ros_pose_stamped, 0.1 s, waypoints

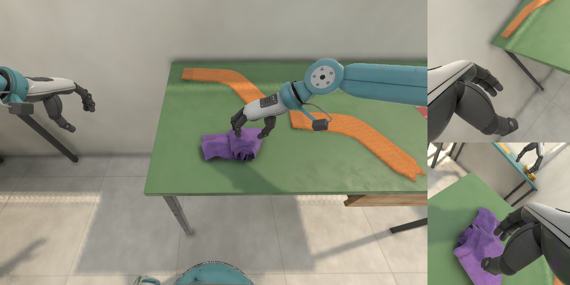R 499 -102 868, 2 10 -99, 11 99 10, 45, tips 15 17 124, 21 77 125, 4 77 125. L 502 339 933, 0 0 -100, -97 25 0, 56, tips 15 -11 124, 21 -82 125, 4 -82 125. Base. Head 0 54. Camera 168 0 1286, 58 0 -81, 0 -100 0
right_pose: {position: {x: 0.4987, y: -0.1019, z: 0.8676}, orientation: {x: 0.055, y: 0.997, z: 0.050, w: 0.008}}
right_gripper: {position: 0.0451}
right_thumb: {thumb_x: 0.0153, thumb_y: 0.0167, thumb_z: 0.1242}
right_index: {index_x: 0.0211, index_y: 0.0768, index_z: 0.1254}
right_middle: {middle_x: 0.0042, middle_y: 0.0769, middle_z: 0.1251}
left_pose: {position: {x: 0.5017, y: 0.3391, z: 0.9329}, orientation: {x: 0.614, y: -0.790, z: 0.001, w: 0.002}}
left_gripper: {position: 0.0557}
left_thumb: {thumb_x: 0.0153, thumb_y: -0.0112, thumb_z: 0.1241}
left_index: {index_x: 0.0211, index_y: -0.0820, index_z: 0.1253}
left_middle: {middle_x: 0.0040, middle_y: -0.0818, middle_z: 0.1251}
base: {forward: 0.0000, left: 0.0000, turn_left: 0.000}
head: {pan: 0.000, tilt: 0.948}

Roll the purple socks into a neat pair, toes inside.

right_pose: {position: {x: 0.4987, y: -0.1182, z: 0.8667}, orientation: {x: 0.077, y: 0.990, z: 0.120, w: 0.010}}
right_gripper: {position: 0.0463}
right_thumb: {thumb_x: 0.0153, thumb_y: 0.0168, thumb_z: 0.1242}
right_index: {index_x: 0.0209, index_y: 0.0775, index_z: 0.1257}
right_middle: {middle_x: 0.0041, middle_y: 0.0767, middle_z: 0.1250}
left_pose: {position: {x: 0.5014, y: 0.3394, z: 0.9322}, orientation: {x: 0.614, y: -0.789, z: 0.000, w: 0.001}}
left_gripper: {position: 0.0559}
left_thumb: {thumb_x: 0.0154, thumb_y: -0.0109, thumb_z: 0.1242}
left_index: {index_x: 0.0204, index_y: -0.0824, index_z: 0.1251}
left_middle: {middle_x: 0.0040, middle_y: -0.0820, middle_z: 0.1250}
base: {forward: 0.0003, left: 0.0002, turn_left: 0.000}
head: {pan: -0.008, tilt: 0.946}
